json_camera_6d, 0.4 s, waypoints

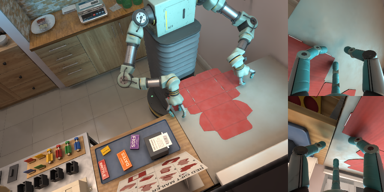R 227 115 1084, 27 85 46, 96 -27 -6, 68, tips 0 -39 146, 45 18 148, -33 19 147. L 712 -120 1164, 65 45 61, 76 -32 -57, 50, tips 0 33 145, 29 -18 145, -28 -18 145. Base. Camera 1802, -16 -55 -82
{"right": {"position": [0.227, 0.115, 1.084], "rotation": [-0.074, -0.453, 0.888, 0.961, -0.270, -0.058], "gripper": 0.068, "thumb": [0.000, -0.039, 0.146], "index": [0.045, 0.018, 0.148], "middle": [-0.033, 0.019, 0.147]}, "left": {"position": [0.712, -0.120, 1.164], "rotation": [0.057, -0.832, 0.552, 0.758, -0.324, -0.566], "gripper": 0.050, "thumb": [0.000, 0.033, 0.145], "index": [0.029, -0.018, 0.145], "middle": [-0.028, -0.018, 0.145]}, "base": [0.000, 0.000, 0.000]}

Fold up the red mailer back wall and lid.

{"right": {"position": [0.230, 0.096, 1.038], "rotation": [0.046, -0.594, 0.803, 0.936, -0.255, -0.242], "gripper": 0.073, "thumb": [0.000, -0.033, 0.145], "index": [0.052, 0.028, 0.147], "middle": [-0.025, 0.015, 0.145]}, "left": {"position": [0.657, -0.139, 1.143], "rotation": [0.226, -0.832, 0.507, 0.763, -0.172, -0.623], "gripper": 0.031, "thumb": [0.000, 0.026, 0.147], "index": [0.021, -0.012, 0.147], "middle": [-0.021, -0.012, 0.146]}, "base": [0.000, 0.000, 0.000]}
